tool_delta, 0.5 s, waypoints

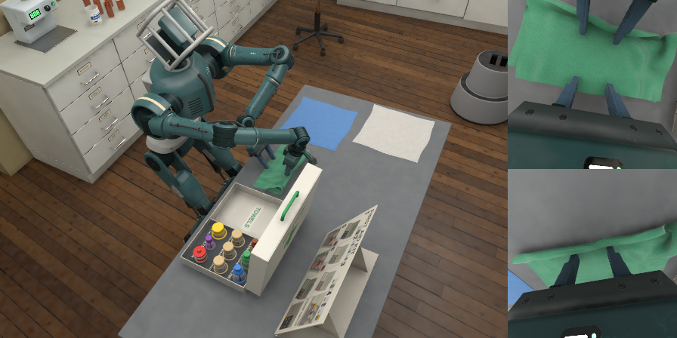R 52 1327 1195, -18 98 12, -51 1 -86, 50. L -35 1326 1240, 42 88 -24, -50 0 -87, 49. Base. Camera 1343, -6 74 67, 100 8 0

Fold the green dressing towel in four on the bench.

R501500505500500500500 L513500500500499500500 B500500500
